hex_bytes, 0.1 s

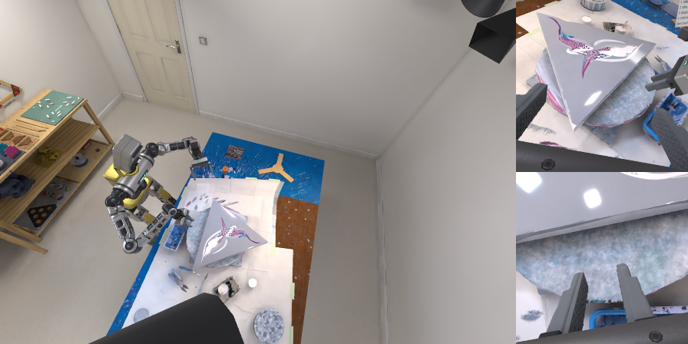R -341 1537 580, 47 88 -5, -12 1 -99, 32. L -271 1351 844, 32 53 -79, -93 0 -38, 110. Base. Camera 2489, 6 83 55, 100 -7 0

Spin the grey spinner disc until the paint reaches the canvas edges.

84A90883087883C74E8E77A97DD8EE7FD751800000800800800
